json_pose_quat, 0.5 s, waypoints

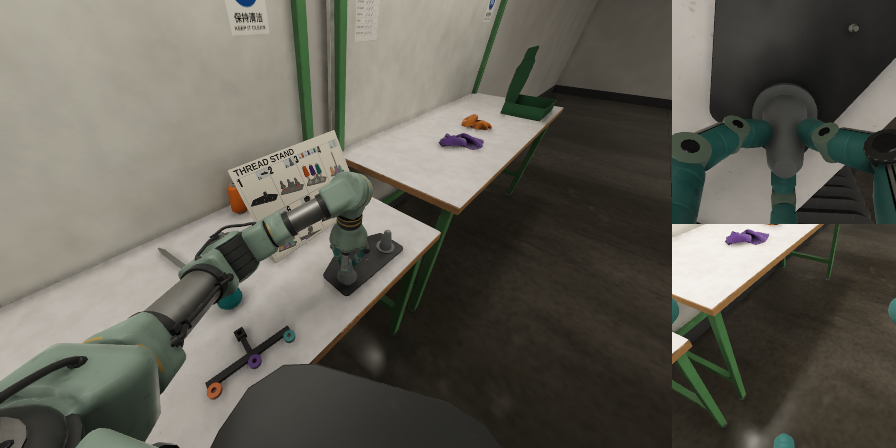R 461 -472 356, 94 -3 -34, -20 -86 -47, 142, tips 0 -82 147, 71 41 147, -71 41 147. L 544 105 65, 0 0 -100, 55 -83 0, 21, tips 0 18 145, 14 -9 146, -17 -10 145. Base. Head 15 40. Camera 106 20 590, 74 20 -65, 26 -97 0
{"right": {"position": [0.461, -0.472, 0.356], "rotation": [0.139, -0.787, 0.227, -0.556], "gripper": 0.142, "thumb": [0.000, -0.082, 0.147], "index": [0.071, 0.041, 0.147], "middle": [-0.071, 0.041, 0.147]}, "left": {"position": [0.544, 0.105, 0.065], "rotation": [0.001, -0.957, -0.290, -0.001], "gripper": 0.021, "thumb": [0.000, 0.018, 0.145], "index": [0.014, -0.009, 0.146], "middle": [-0.017, -0.010, 0.145]}, "base": [0.000, 0.000, 0.000], "head": [0.259, 0.704]}

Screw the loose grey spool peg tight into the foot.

{"left": {"position": [0.543, 0.103, 0.063], "rotation": [0.001, -0.999, -0.051, -0.001], "gripper": 0.006, "thumb": [0.000, 0.005, 0.139], "index": [-0.003, 0.002, 0.136], "middle": [-0.001, 0.000, 0.136]}}
